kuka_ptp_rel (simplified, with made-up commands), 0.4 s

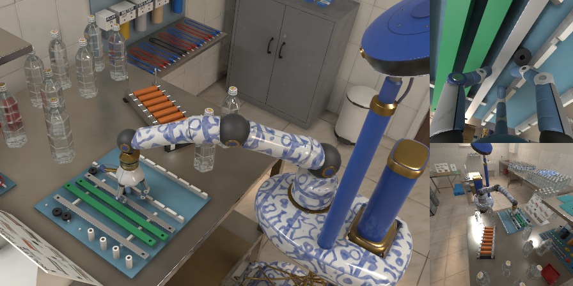R joints -46 60 -24 59 23 65 114, 563 349 38, 0 1 -100, -1 -100 -1, 39, tips 0 -28 147, 24 14 146, -24 14 147. Torso joints 577. Base. Camera -161 1090 1200, 37 -65 -66, -82 -56 9

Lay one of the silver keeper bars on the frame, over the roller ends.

PTP_REL {A1 -0.04, A2 0.55, A3 0.08, A4 -0.51, A5 0.06, A6 -0.06, A7 0.23}
GRIP(39.3)
